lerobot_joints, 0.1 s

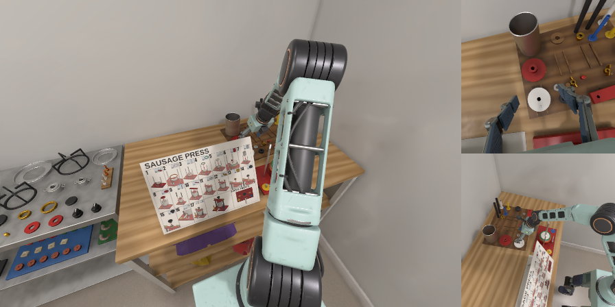R joints 33 41 7 93 23 26 -53, 627 -244 130, 44 4 -90, 8 -100 -1, 96. Torso joints 429. Base. Camera -3 106 709, 67 -25 -70, -36 -93 0
{"j1.pos": 33.3, "j2.pos": 40.5, "j3.pos": 6.8, "j4.pos": 93.1, "j5.pos": 23.3, "j6.pos": 26.3, "j7.pos": -52.5, "grip.pos": 69, "t1.pos": 429.2, "forward.pos": 0.0, "left.pos": 0.0, "turn_left.pos": 0.0}

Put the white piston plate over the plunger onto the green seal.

{"j1.pos": 32.8, "j2.pos": 44.6, "j3.pos": 8.1, "j4.pos": 96.5, "j5.pos": 25.3, "j6.pos": 16.2, "j7.pos": -51.1, "grip.pos": 69, "t1.pos": 429.2, "forward.pos": -0.1, "left.pos": -0.3, "turn_left.pos": 0.0}
